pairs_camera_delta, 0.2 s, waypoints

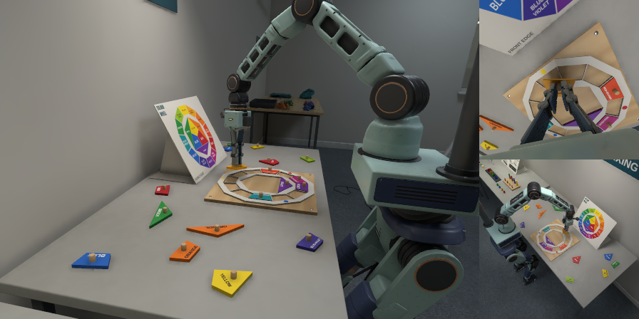R -10 0 1157, -3 98 17, 53 -13 84, 11. Base. Camera 427, 4 -96 -29

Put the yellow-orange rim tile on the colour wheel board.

position x=+7 y=-2 z=+31 rotation rx=+0.5 ry=-3.2 rz=-1.4 grip=-11 | base forward=+0 left=+1 turn_left=+0.0
